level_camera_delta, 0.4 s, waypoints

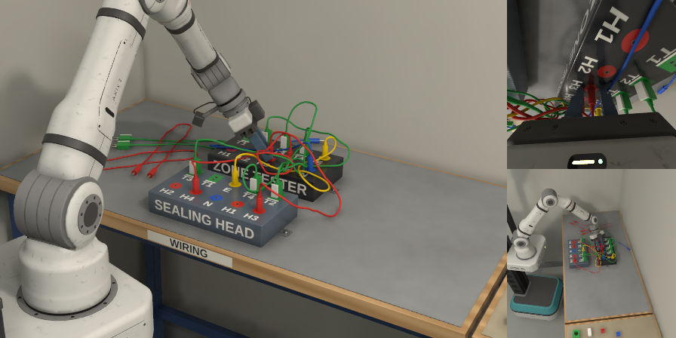R 43 739 1623, 55 83 -1, 0 1 100, 26. Base. Camera 805, 1 43 90, 100 -2 0

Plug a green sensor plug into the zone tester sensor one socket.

R491481500 B500500500
